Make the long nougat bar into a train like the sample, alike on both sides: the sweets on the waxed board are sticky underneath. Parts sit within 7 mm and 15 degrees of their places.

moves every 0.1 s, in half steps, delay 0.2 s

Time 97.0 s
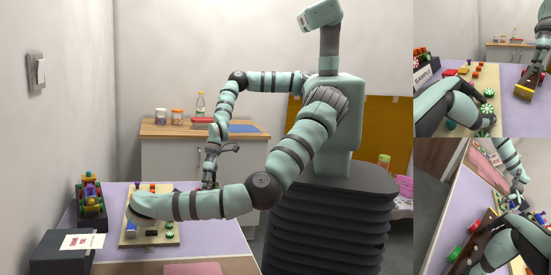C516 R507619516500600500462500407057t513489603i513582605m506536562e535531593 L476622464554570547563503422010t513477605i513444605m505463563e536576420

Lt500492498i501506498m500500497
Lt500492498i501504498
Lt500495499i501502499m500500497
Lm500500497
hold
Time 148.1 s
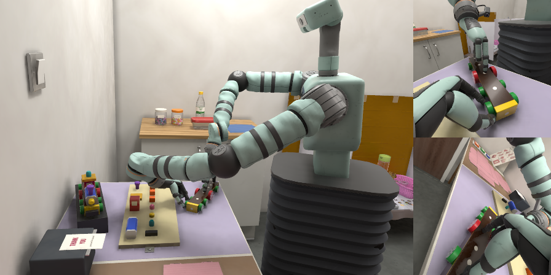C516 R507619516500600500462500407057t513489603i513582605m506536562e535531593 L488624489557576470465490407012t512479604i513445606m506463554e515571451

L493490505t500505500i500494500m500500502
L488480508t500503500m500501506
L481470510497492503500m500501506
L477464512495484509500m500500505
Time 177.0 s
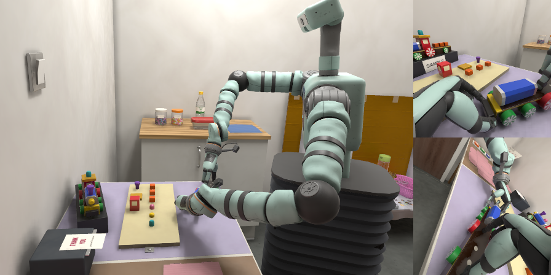C516 R507619516500600500462500407057t513489603i513582605m506536562e535531593 L492624480522571567594503466019t511483605i512441605m505462554e560573401

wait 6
Ri501492501
L502498504t502496499i501504499
L500498503t500499500i500501500
R503506505 L502498501t500501500i500499500
R505500504i500492502 Lt500502500i500498500
R505490504 L501498498t500502500i500498500
R505478504 Lt500503500i500497500
R501456496i500502500 L503492497t500505500i500494500m500501503
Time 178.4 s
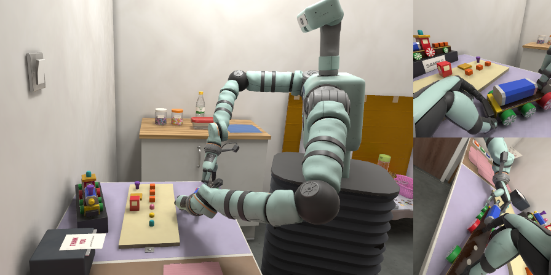C516 R507618517500600501462501408056t513489603i513580606m506536562e535529593 L492624480522571567594503466022t511485605i512439605m505462554e561573401

R497432482i499511498 L500484490t501503500m500501505
R491438470500498500500i499513497 L497476482495500503500m500501506
R486468460 L495468475488502508500m500500505
R488490467500498500500 L492468478480502512500
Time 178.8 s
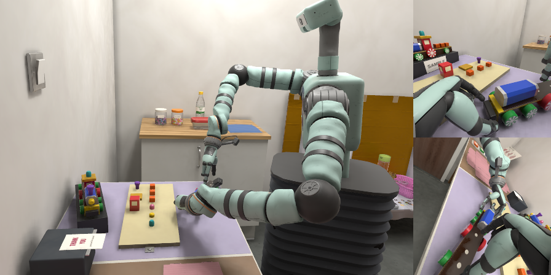C516 R506608514500600502462502408058t513489603i513582606m506536562e535520590 L492622478522571567594503466028t512489605i512433605m505463558e561570400

R494498485i500502499 L489474485473502514500
L488480493469504516500m500500501
L486484499468506517500
L482488500468504517500
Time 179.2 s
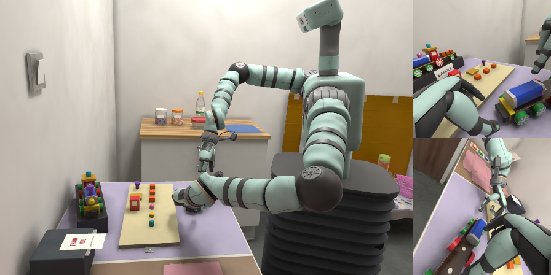C516 R504606508501600502463502407060t513489603i513587604m506536562e534522587 L489617473516583553593506464028t512489605i512433605m505463562e557559396

L480488499466504519500
L478488498466504519500
L477488499468504517500
L479488501468504517500
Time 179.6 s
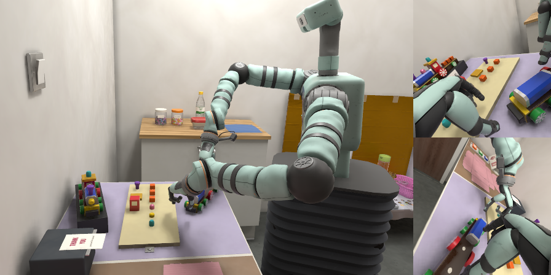C516 R504606508501600502463502407059t513489603i513586605m506536562e534522587 L484615472505595530591508459028t512489605i512433605m505463562e553560398

L480490502466504519500
L482490500466504519500
L482490500468504517500
L480490499468504517500
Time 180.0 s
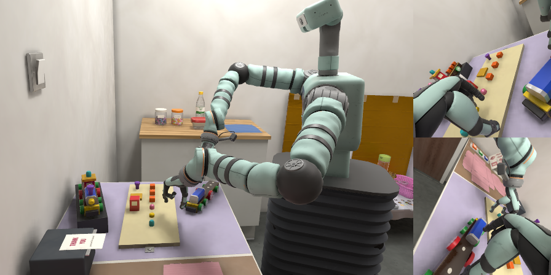C516 R504606509501600502463502407059t513489603i513586605m506536562e534522587 L478614471493600506588509454028t512489605i512433605m505463562e548562401

L480492499468504517500
L480492499466504519500
L482492500466504519500
L482492500468504517500
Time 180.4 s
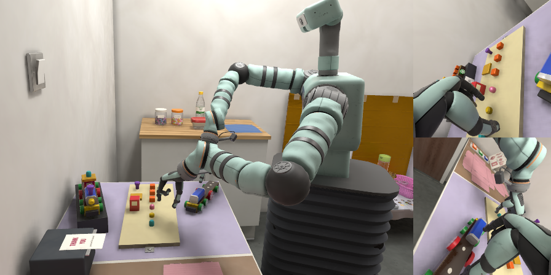C516 R504606508501600502463502407059t513489603i513586605m506536562e534522587 L473613470480596482586509449028t512489605i512433605m505463562e544565406

L479492501468504517500
L480492499466504516500
L480492499468504517500
L483494499470504517500
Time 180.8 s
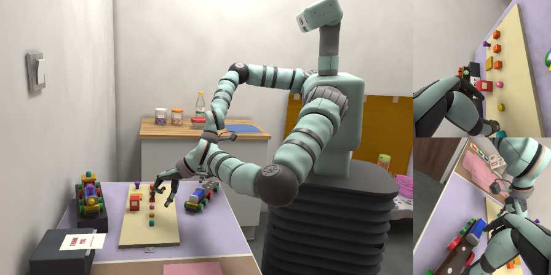C516 R504606508501600502463502407059t513489603i513586605m506536562e534522587 L468611469467585460583506444028t512489605i512433605m505463562e539569411

L487494500477504512500
L494494501486502507500
L498496499493500505500
hold
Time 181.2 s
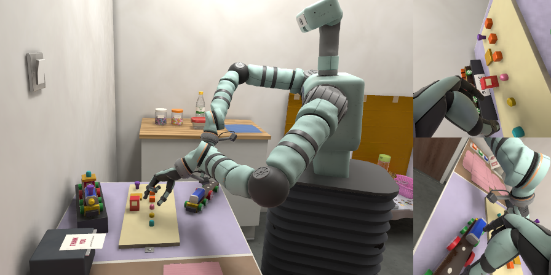C516 R504606509501600502463502407059t513489603i513586605m506536562e534522587 L463610468457572445581503441028t512489605i512433605m505463562e537571414

L503498503500500500500
hold
hold
hold
R500496503
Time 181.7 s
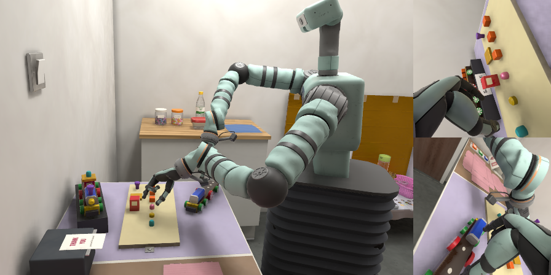C516 R504606508501600502463502407059t513489603i513586605m506536562e534522587 L463610468456570444581503441028t512489605i512433605m505463562e537572414

L504496501
hold
R504498501
hold
hold
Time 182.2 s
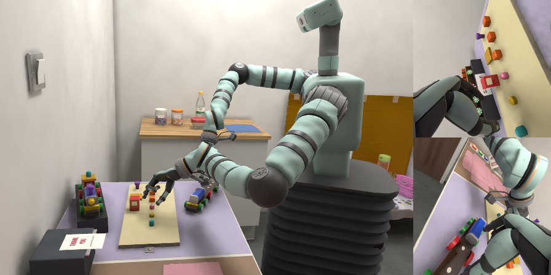C516 R503606509501600502463502407059t513489603i513586605m506536562e534522587 L463610468456571444581503441028t512489605i512433605m505463562e537572414

hold
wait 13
R503506503 L502506501t500496500i500504500
R503514503 L503518503t500495500i500505500
R504520501 L505532504t500495500i500505500
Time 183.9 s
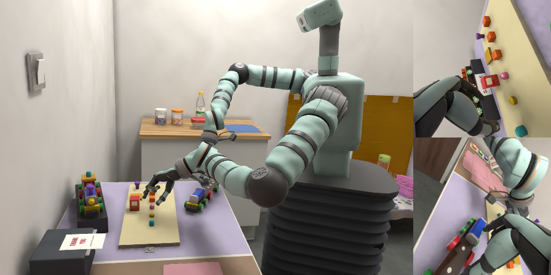C516 R503607509501600502463502407059t513489603i513586605m506536562e534523587 L463611468456571444581503441027t512488605i512433605m505463562e538572414

R504524501 L506540505t500495500i500505500
R503520503 L505534504t500496500i500505500
R504514501 L503524503t500499500i500502500
R503508500 L502514501t501490498i501511498m500500499
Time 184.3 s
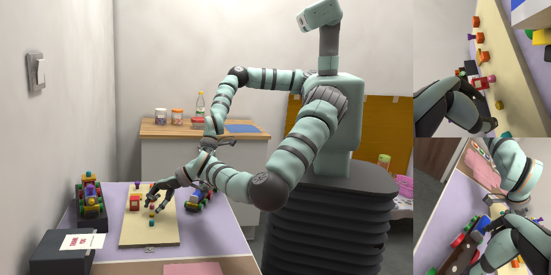C516 R504612509501600502463502407059t513489603i513586605m506536562e534526586 L464619468456571444581503441018t512482605i513440605m505463562e539576416

R503506503 L502510501t500498500i500501500m500500501
R503506503i501504498 Lt501492498i501508498m500500499
Ri501505498 Lt500502501i500496501m500500501
hold
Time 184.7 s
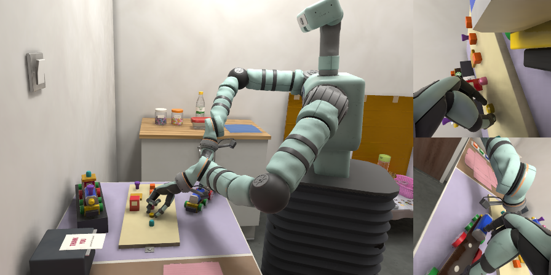C516 R504613509500600501463501407060t513489603i512587605m506536562e534527586 L464622468456570444581503441010t513477604i513445605m505463562e539577417

Ri501505498
Ri501505498
Lt500501500
Ri501506498
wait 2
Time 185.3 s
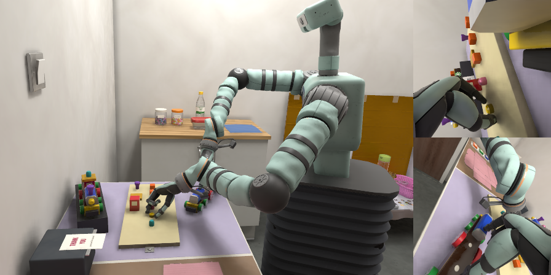C516 R503613509500600500463500407060t513489603i513587604m506536562e534527586 L464622468456570444581503441014t513479605i513442606m505463563e539577417

R503504500
hold
Ri501501500
Ri501500500
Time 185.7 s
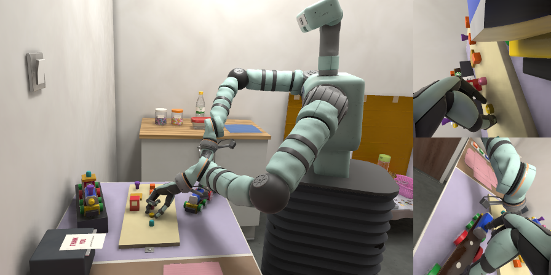C516 R503613509500600501463501407062t513489603i513592603m506536562e534528586 L464622468456570444581503441014t513479605i513442606m505463563e539577417

Lt500494500i500506500
Ri500499500
Ri500498501 L503498500i500507500
Lt500495500i500507500
Ri500497501 L502498501t500495500
Lt500498499i500505498
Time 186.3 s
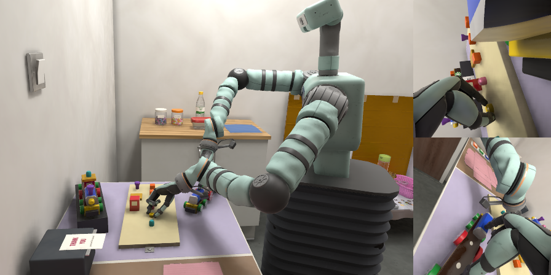C516 R503613509500600501463501407062t513489603i513592603m506536562e534528586 L464622468456570444581503441006t513474605i513448606m505463563e540577417

Ri500497501 Lt501494498i502508497m500500498
Ri500496502 Lt501493498i502509497m500500497
Lt501493498
Lm500500497
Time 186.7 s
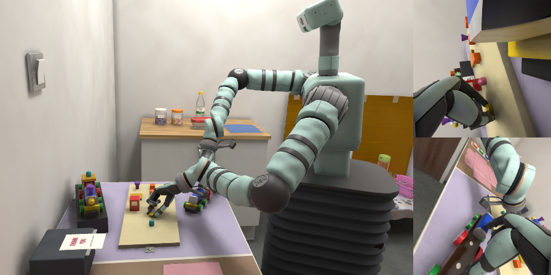C516 R503613509500600500463500407062t513489603i513591603m506536562e534528586 L464622468456570444581503441005t513474605i513449606m505463562e539577417

Ri501496502 L500496500
L497496503m500500497
Ri501495502 L496494505
L496494505
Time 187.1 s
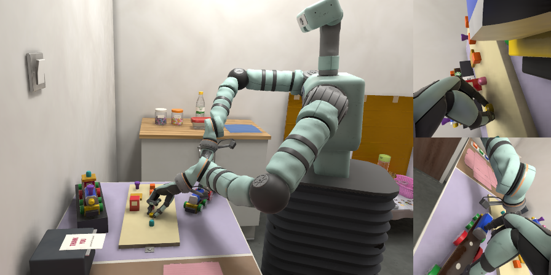C516 R503613509500600500463500407062t513489603i513590603m506536562e534528586 L463622468456571444581503441005t513474605i514450606m505463558e539577417

L496490505501500498500m500500497
L499482502504500498500e490488497
L502476501512498495500
L503470500522498489500
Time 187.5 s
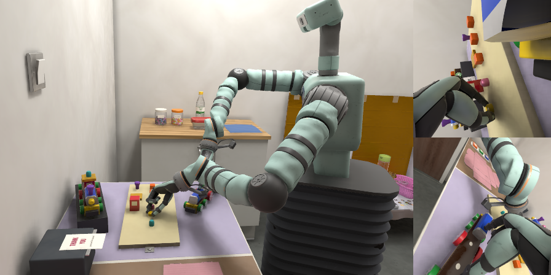C516 R503613508500600500463500407061t513489603i513590604m506536562e534528586 L463620469457572445581503441005t513474605i514450606m505463555e538576417

L508468499528496485500
Ri500495502 L517472501530496483500
L522476505531496484500
L523478503531496484500
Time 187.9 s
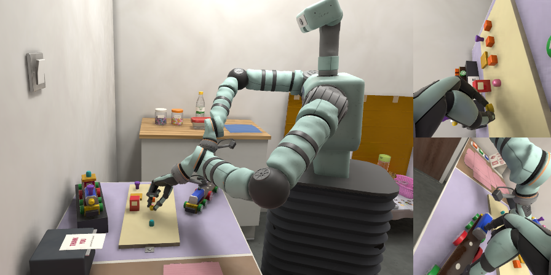C516 R503613508500600500463500407061t513489603i513590604m506536562e534528586 L465615469466585460583506444005t513474605i514450606m505463554e539571412

L523482503531496481500
L525486505531496481500
Ri501494502 L527490504531496484500
L527492504531496484500
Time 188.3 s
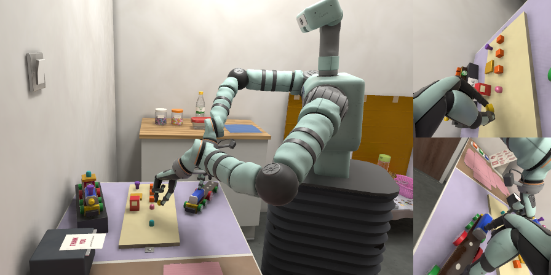C516 R503613508500600500463500407061t513489603i513589604m506536562e534528586 L470612471479596481585508448005t513474605i514450606m505463554e541566407

L527496504530496483500
L527500504530496483500
L527502504531496484500
L529502506532496483500
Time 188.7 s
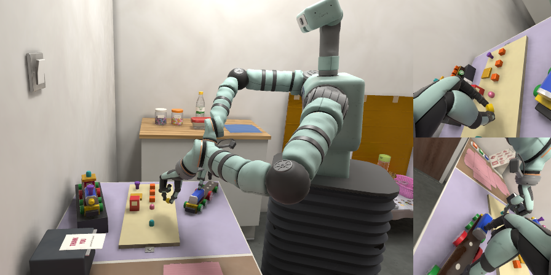C516 R503613508500600500463500407061t513489603i513589604m506536562e534528586 L476612473491600503588509453005t513474605i514450606m505463554e546563402

L527502504531496484500
L527504504531496484500
L529504506530496483500
L529504506530498483500
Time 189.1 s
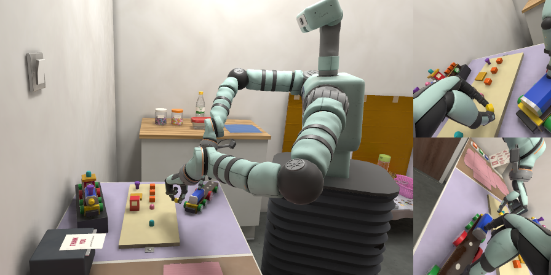C516 R503613508500600500463500407061t513489603i513589604m506536562e534528586 L482613474503596527590509458005t513474605i514450606m505463554e551561399

L529504506531498484500
Ri501493502 L528506507532496483500
L524508509531496481500
L520510514530496483500
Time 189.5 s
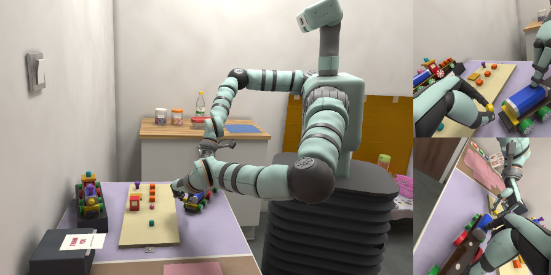C516 R503613508500600500463500407061t513489603i513589604m506536562e534528586 L489614476514586549592506462005t513474605i514450606m505463554e555559397

L514512514527496486500
L511508515522496489500
L507504511514498493500e506520508
Lt502493498i500507498
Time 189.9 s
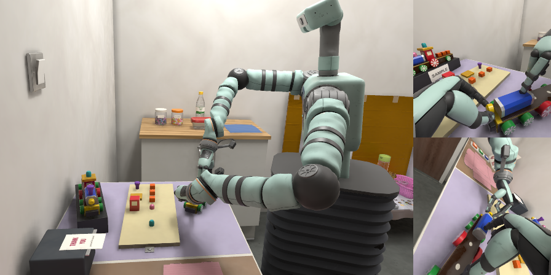C516 R503613508500600500463500407061t513489603i513589604m506536562e534528586 L492616479521573566594504466005t513474605i514450606m505463554e558564398

hold
hold
Ri500492502
L502496504
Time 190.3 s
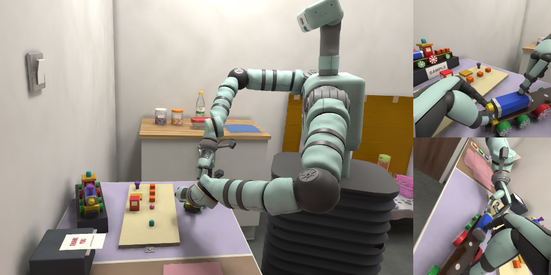C516 R503613508500600500463500407061t513489603i513589604m506536562e534528586 L492617480522571567594503466005t514474604i513450606m505463554e558565398

Ri500491502 L503496505
Ri500490502 L504498508
Ri501489503 L505498509
Ri501487503 L505498509
